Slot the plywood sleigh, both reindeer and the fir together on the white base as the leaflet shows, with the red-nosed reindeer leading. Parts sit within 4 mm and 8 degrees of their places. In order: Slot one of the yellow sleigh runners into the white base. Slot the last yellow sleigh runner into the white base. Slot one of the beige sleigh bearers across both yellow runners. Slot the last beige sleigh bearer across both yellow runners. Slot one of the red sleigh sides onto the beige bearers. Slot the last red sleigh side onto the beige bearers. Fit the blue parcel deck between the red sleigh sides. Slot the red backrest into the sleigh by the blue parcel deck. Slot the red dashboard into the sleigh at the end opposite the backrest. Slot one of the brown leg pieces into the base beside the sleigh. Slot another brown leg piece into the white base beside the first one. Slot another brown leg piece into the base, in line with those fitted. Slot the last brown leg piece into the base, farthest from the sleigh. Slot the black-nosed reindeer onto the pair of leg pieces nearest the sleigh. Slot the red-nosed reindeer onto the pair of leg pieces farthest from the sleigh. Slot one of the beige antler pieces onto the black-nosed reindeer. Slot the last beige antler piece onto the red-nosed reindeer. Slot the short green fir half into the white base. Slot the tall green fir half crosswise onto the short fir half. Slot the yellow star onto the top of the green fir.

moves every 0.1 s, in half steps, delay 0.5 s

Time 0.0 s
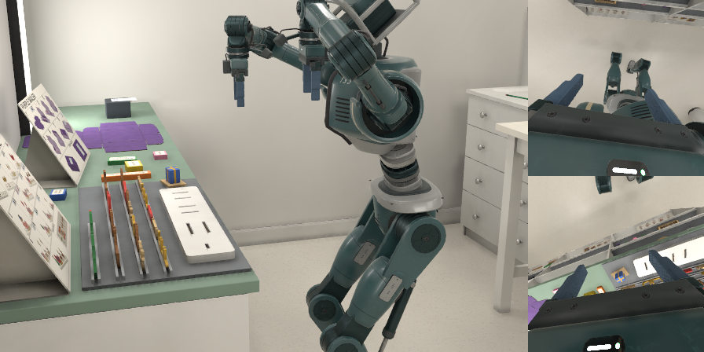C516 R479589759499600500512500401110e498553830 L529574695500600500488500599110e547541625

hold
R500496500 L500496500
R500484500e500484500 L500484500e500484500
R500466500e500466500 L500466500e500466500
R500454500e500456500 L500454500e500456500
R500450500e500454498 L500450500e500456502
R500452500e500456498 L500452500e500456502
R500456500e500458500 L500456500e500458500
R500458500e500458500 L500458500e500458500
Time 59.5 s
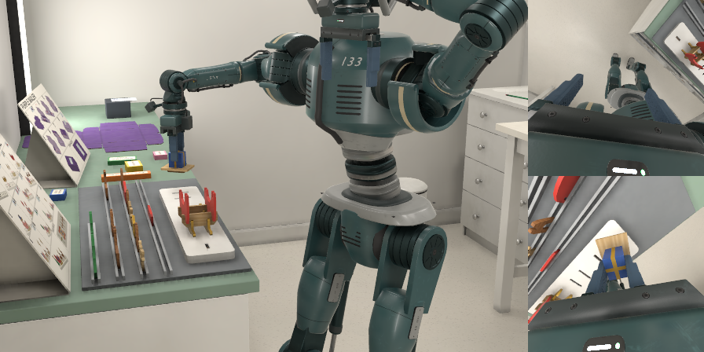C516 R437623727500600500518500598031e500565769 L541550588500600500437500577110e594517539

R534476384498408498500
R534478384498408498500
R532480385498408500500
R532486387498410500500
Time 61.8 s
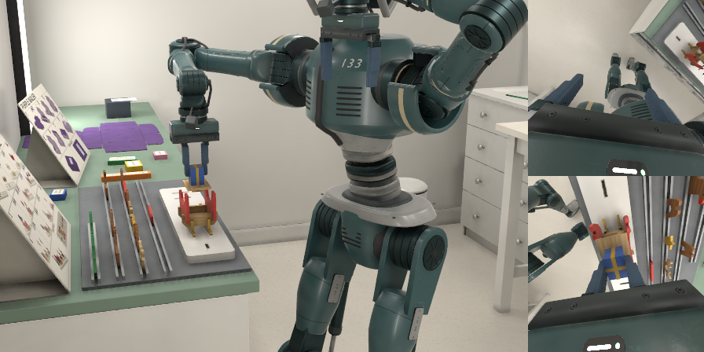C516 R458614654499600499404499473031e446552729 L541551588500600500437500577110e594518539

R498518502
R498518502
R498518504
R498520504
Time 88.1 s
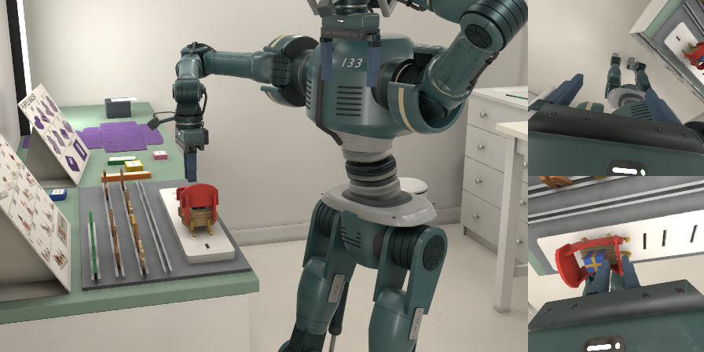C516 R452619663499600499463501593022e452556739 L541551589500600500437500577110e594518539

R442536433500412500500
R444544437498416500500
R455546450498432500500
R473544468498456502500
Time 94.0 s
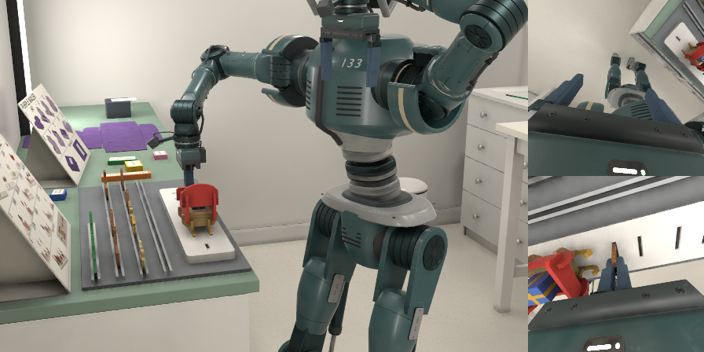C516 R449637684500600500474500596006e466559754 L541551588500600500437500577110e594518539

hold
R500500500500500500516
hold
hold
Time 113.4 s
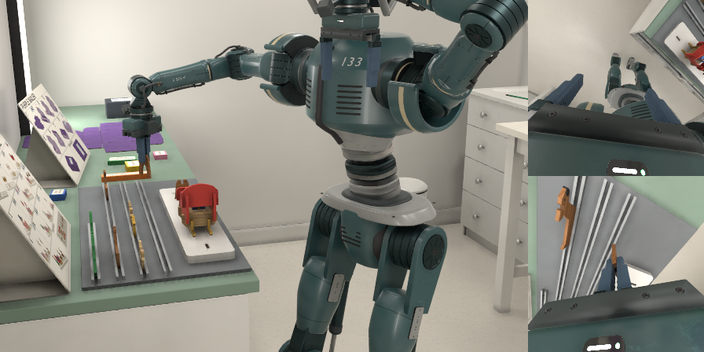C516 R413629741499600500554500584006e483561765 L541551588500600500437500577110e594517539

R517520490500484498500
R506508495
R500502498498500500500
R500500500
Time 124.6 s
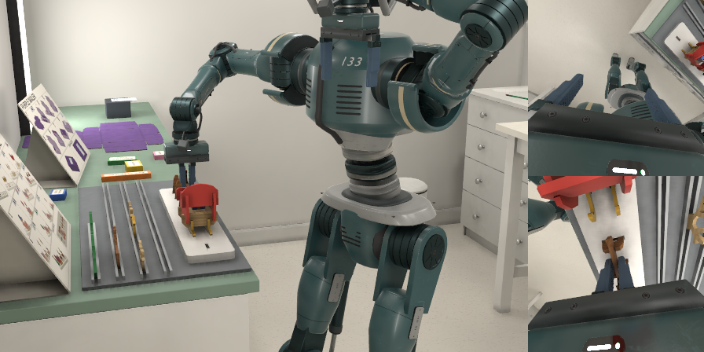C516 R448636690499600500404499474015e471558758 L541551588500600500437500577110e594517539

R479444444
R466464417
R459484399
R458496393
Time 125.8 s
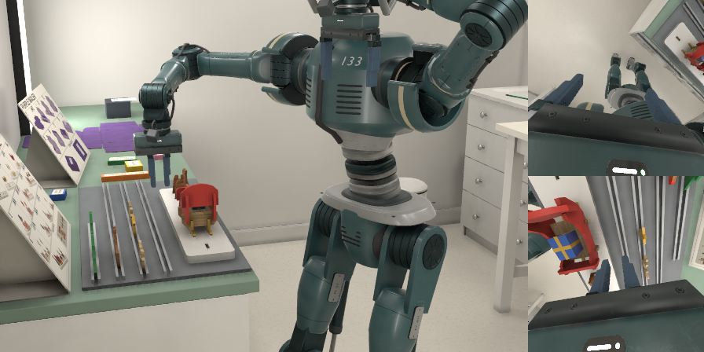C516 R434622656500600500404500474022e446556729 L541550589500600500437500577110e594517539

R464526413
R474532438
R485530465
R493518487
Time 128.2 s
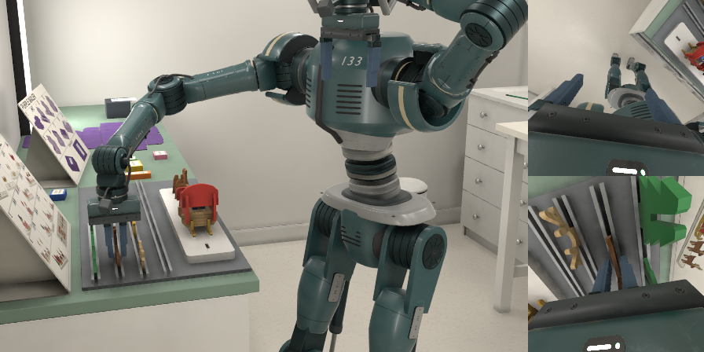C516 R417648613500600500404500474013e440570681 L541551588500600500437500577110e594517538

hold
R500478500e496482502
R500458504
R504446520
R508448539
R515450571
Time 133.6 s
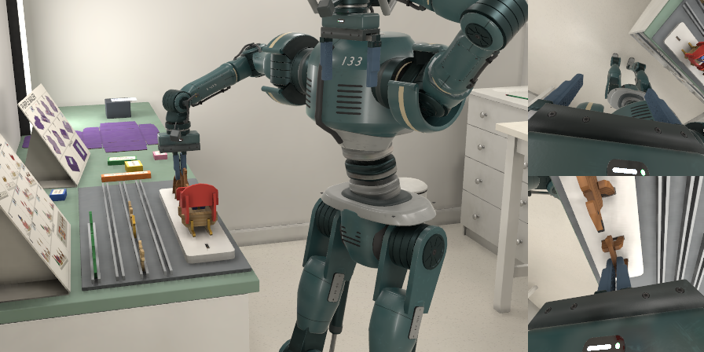C516 R439636721500600501404500474005e493559768 L541551588500600500437500577110e594517539

hold
R500486500e506506501
R500462500e514506505
R499440484e504504502
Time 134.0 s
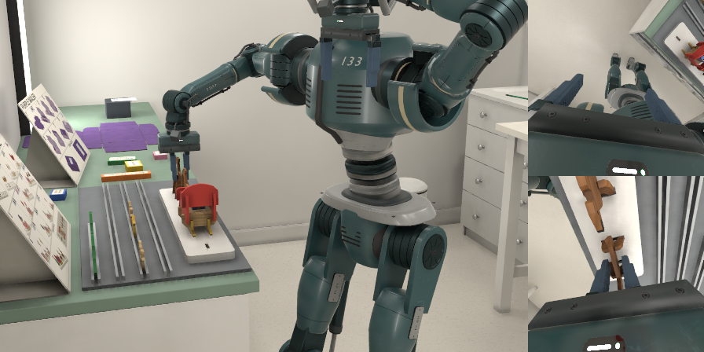C516 R439636721500600501404500474022e493559768 L541551588500600500437500577110e594517539

R498428456e479504494
R495436424
R493458398
R491478382
R493492378
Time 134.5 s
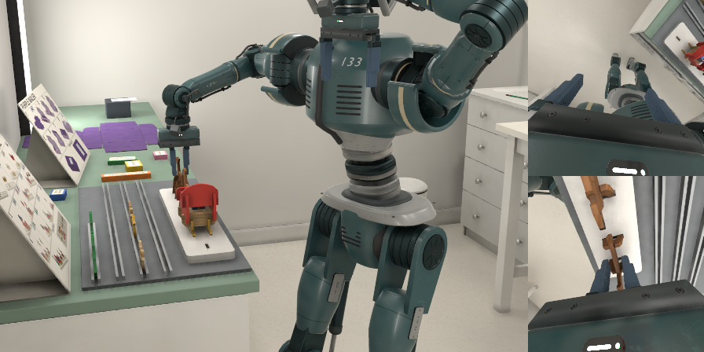C516 R439631721500600501404500474022e495560769 L541551588500600500437500577110e594517539

R493500380
R493504378
R493508378
R493512376
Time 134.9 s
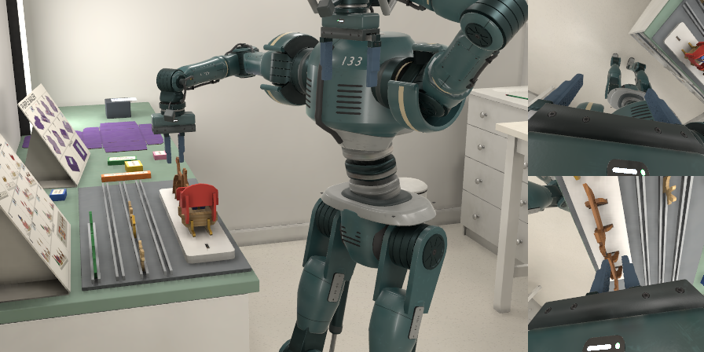C516 R438619703499600501404500474022e485560765 L541551589500600500437500577110e594517539

R491514380
R491516380e437492387
R493518380e447494382
R491520380e459500383
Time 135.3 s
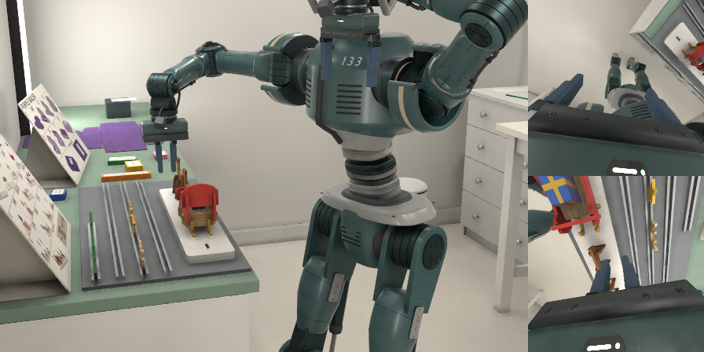C516 R436619677500600501404500474022e462557750 L541551589500600500437500577110e594517539

R491526380e469508380
R491526382e479510381
R491528382
R490532388
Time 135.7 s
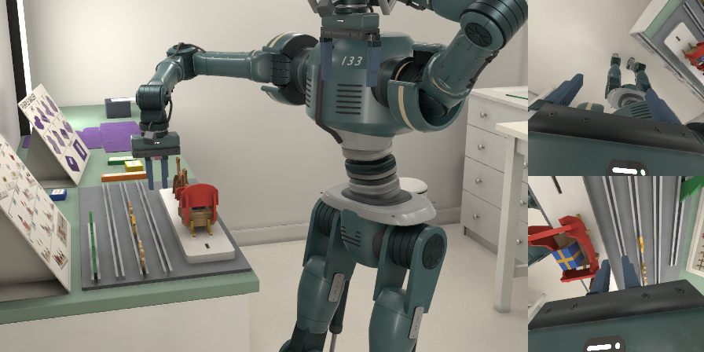C516 R434622650500600501404500474022e445555727 L541550588500600500437500577110e594517539

R491536406
R494536436
R495528468
hold
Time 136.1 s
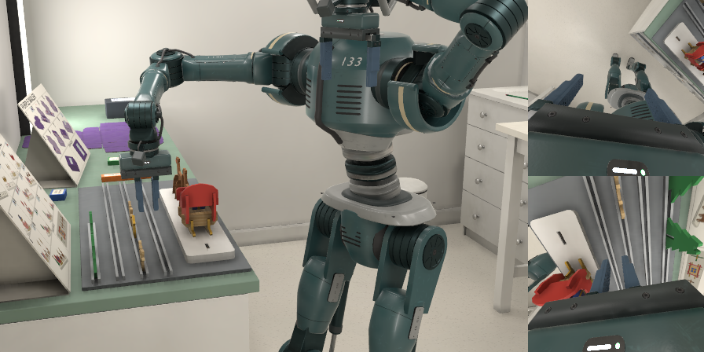C516 R433628624500600501404500474022e437556700 L541550588500600500437500577110e594517539

R498504500
R498500500
hold
hold
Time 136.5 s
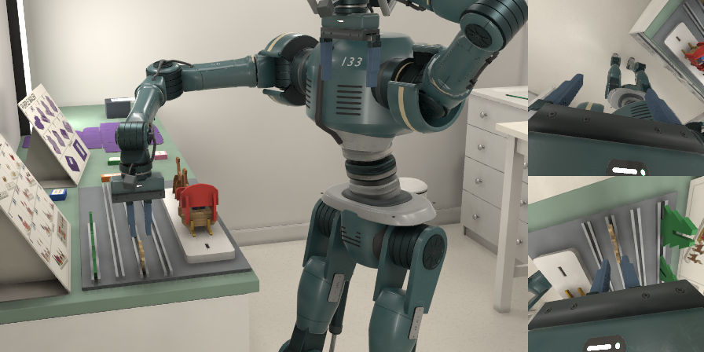C516 R432635606500600501404500474022e439561680 L541551588500600500437500577110e594517539

hold
R500514500
R500528500
R502540500
R502544500
R500540502
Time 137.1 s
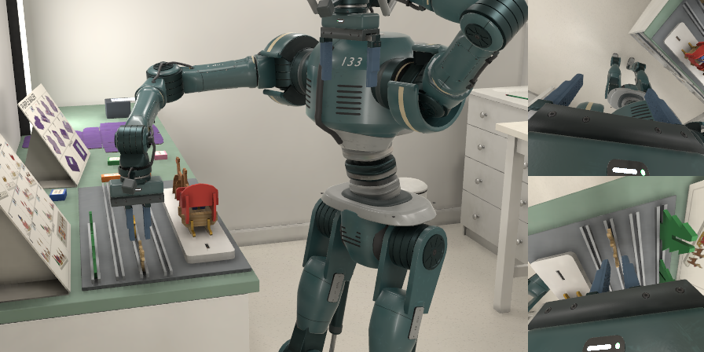C516 R432636606500600500404500474022e439562678 L541551588500600500437500577110e594517539

R500528500
R500514500
hold
hold
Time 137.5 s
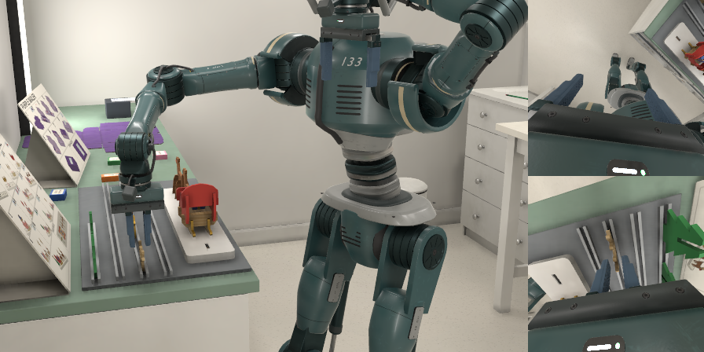C516 R432641606500600500404500474022e439565678 L541551588500600500437500577110e594517539

R500500500500500500478
hold
hold
hold
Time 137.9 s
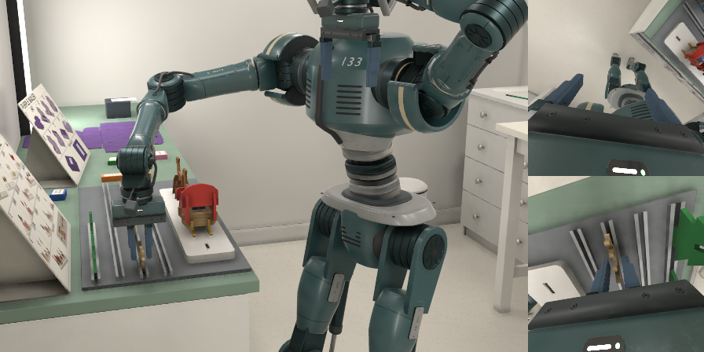C516 R432647606500600500404500473022e440568677 L541551588500600500437500577110e594517539

hold
hold
hold
hold
R500478500
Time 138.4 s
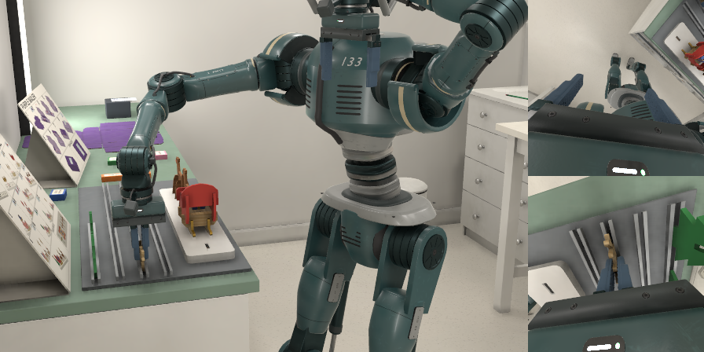C516 R432647606500600500404500474006e440568677 L541551588500600500437500577110e594517539

R500456502
R504444518500508498500
R508446539500518498500
R511444571500534500500
R517446597502546500500
R520448611502552498500e500466612 Le498500500
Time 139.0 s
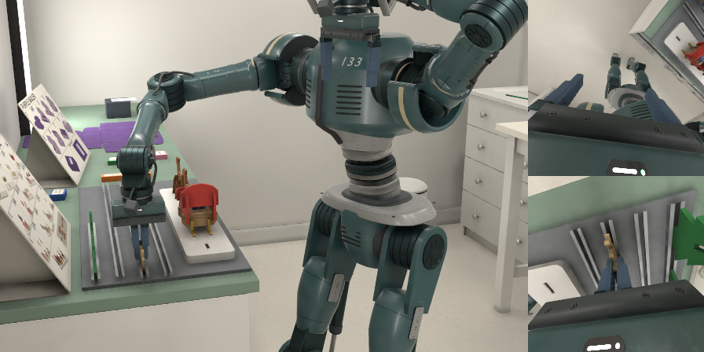C516 R432646606500600500404500474006e440567677 L541551588500600500437500577110e594517539

R520452613502554498500
R521456615502554500500
R521460617502556500500
R521462617502556498500
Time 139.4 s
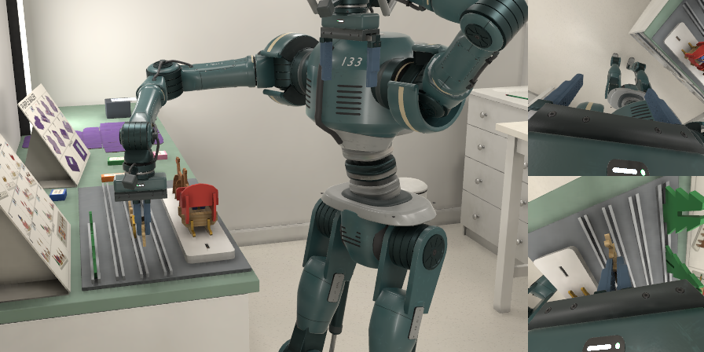C516 R433634614500600500401500487006e438561688 L541551588500600500437500577110e594517539

R521464619502556498500
R521466619502556498500
R521468619502556498500
R521472619502558500500
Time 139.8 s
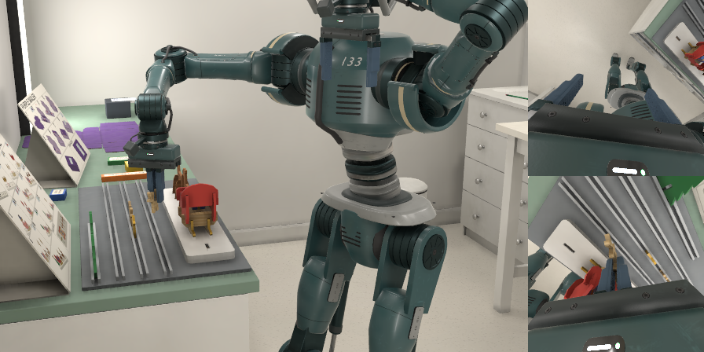C516 R437623638499600500403500526006e440555713 L541551588500600501437500577110e594517538

R521478619502558500500
R521490619502556498500
R518500611502552498500e615528570
R513518579502538500500
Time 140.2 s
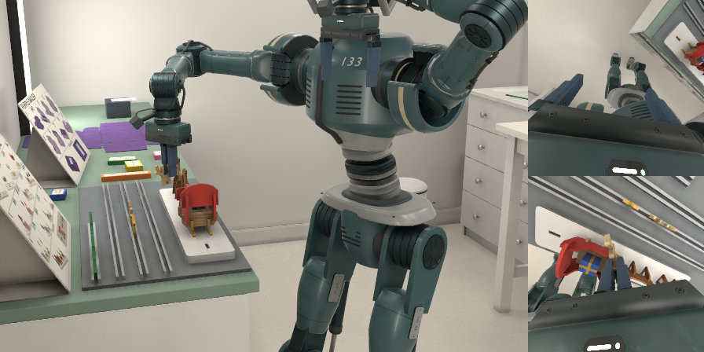C516 R442615664500600499422500563006e451555739 L541551588500600501437500577110e594517538

R508532543502522500500
R502526520
hold
hold
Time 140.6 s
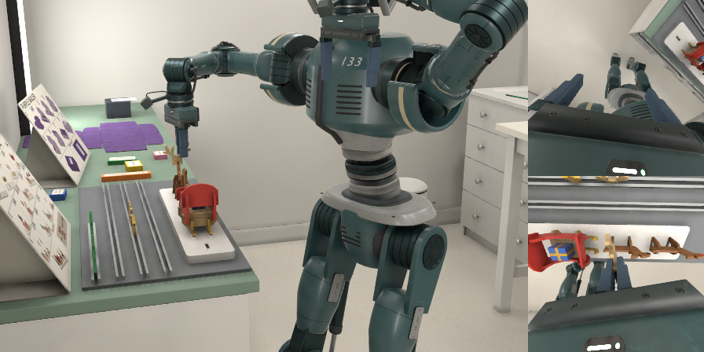C516 R446611689500600499455501589006e474558760 L541551588500600501437500577110e594517538

hold
hold
hold
hold
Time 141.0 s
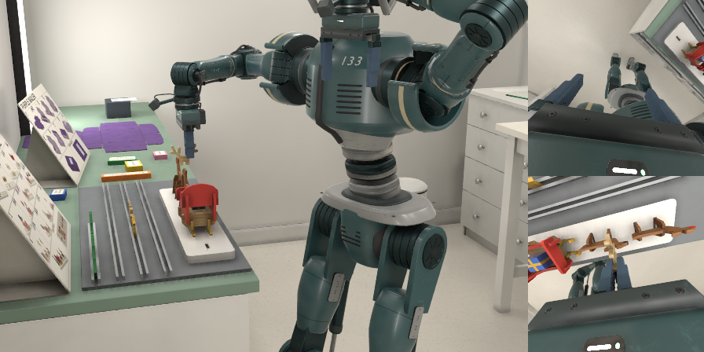C516 R448615701500600500473500596006e486561766 L541551588500600500437500577110e594517538

R502502500
R502506500
R502510500
R500512500500500502500
R500512500
R502512500
R500512500
R500512500
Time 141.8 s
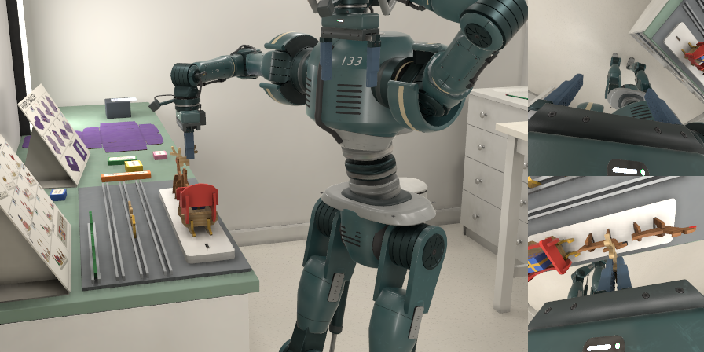C516 R449616701500600500473500596006e487561766 L541551588500600500437500577110e594517538

R500510500
R500510500
R500512500
R500512500
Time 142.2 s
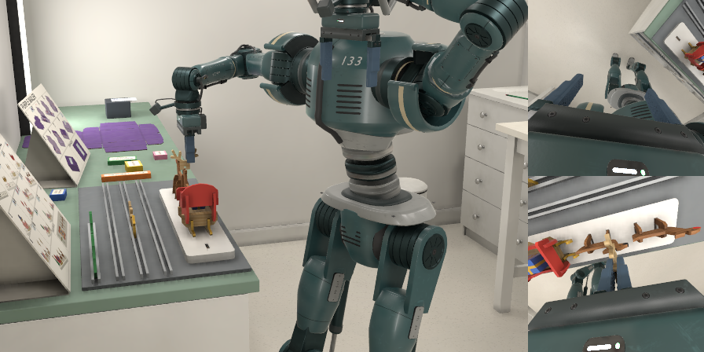C516 R449618701500600501473499596006e487561766 L541551588500600500437500577110e594517538

R500508500
R500504500
hold
hold
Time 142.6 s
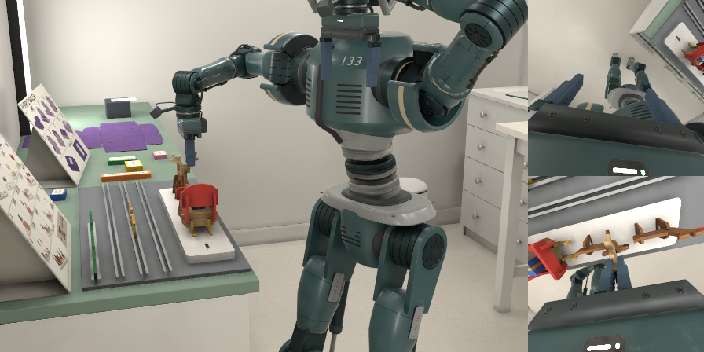C516 R449621701500600500473499596006e487561766 L541551588500600500437500577110e594517538

R500502500500500500516
hold
hold
hold
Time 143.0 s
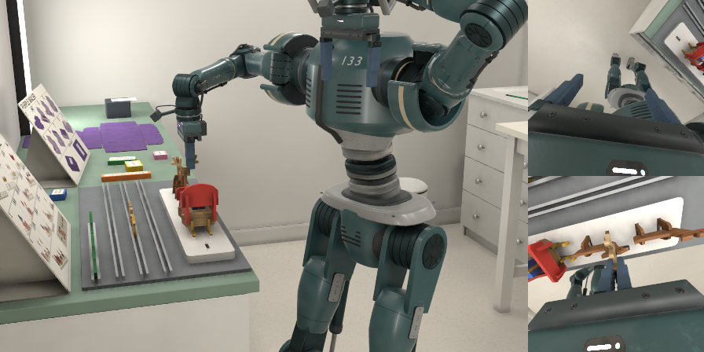C516 R449622701499600501473499596006e486560766 L541551588500600500437500577110e594517538

R500484500
R500458500e502512498
R496432496500496500500
R489410493500490500500
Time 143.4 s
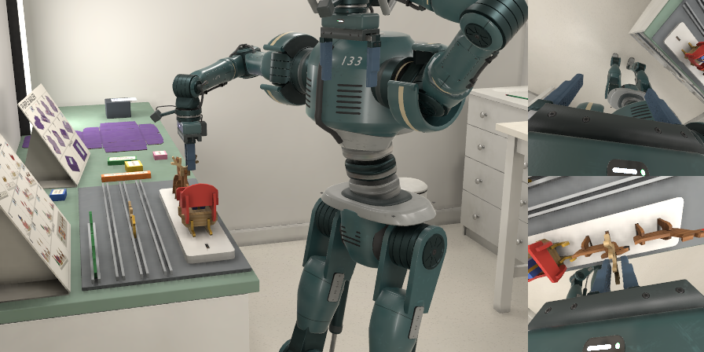C516 R449623701499600500473499596022e487560766 L541551588500600500437500577110e594517538

R470430483500466498500
R445482465500434498500
R427530452500412500500
R421552451500404500500
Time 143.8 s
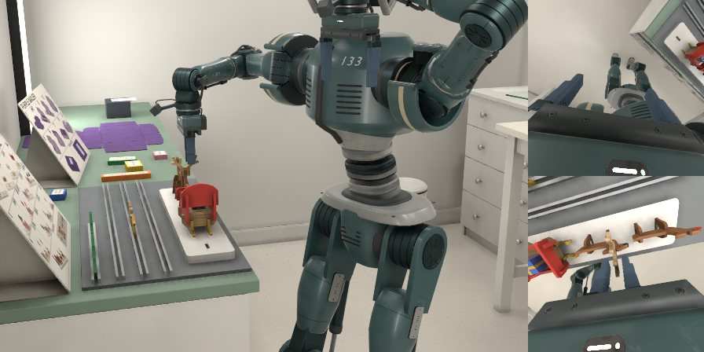C516 R449617701499600500473499596022e487561766 L541551588500600500437500577110e594517538

R421560449498402500500
R421566449498404500500
R421572451498406502500
R423580453498408502500
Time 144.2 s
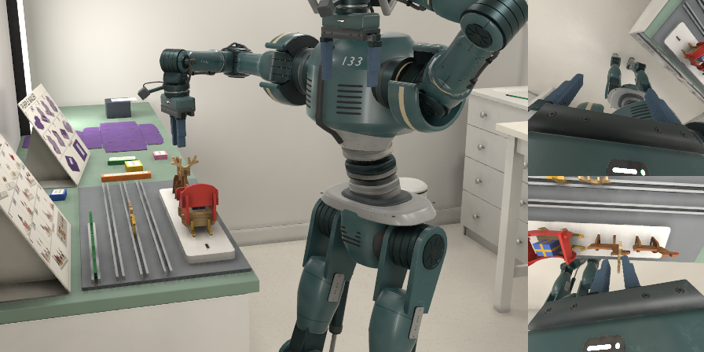C516 R440607696500600500442500582022e479560762 L541551588500600500437500577110e594517538

R438574462498424502500e448502440
R460564476500448502500e464502457
R479542488500474502500
R492520497
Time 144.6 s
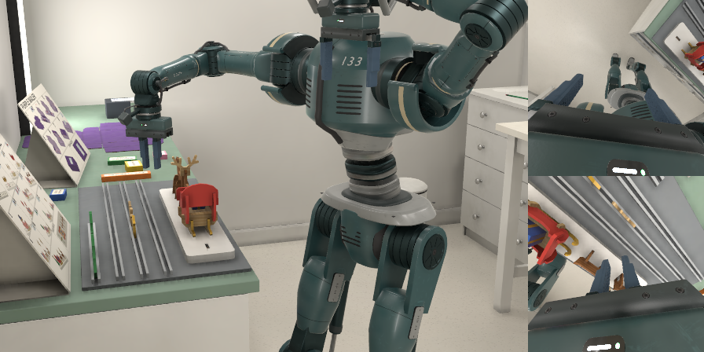C516 R423620685501600500403501523022e463557751 L541551588500600500437500577110e594517538

hold
hold
hold
hold
